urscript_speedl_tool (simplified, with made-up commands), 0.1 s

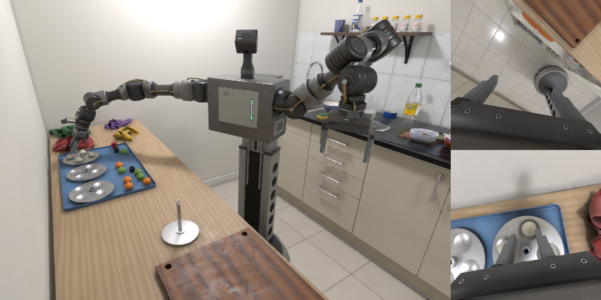R -822 576 1348, -40 87 -28, -58 -1 82, 38. L 347 323 731, 0 100 0, -82 0 57, 110. Base. Camera 643, 0 39 92, 100 0 0

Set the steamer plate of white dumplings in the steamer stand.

right: speedl(in_tool([-0.060, -0.042, -0.028, 0.57, 0.02, -0.96]), a=5)
right: rq_move(170)
left: speedl(in_tool([0.000, 0.000, 0.000, 0.00, 0.00, 0.00]), a=5)
left: rq_move(0)
set_base([0.000, 0.000, 0.00])
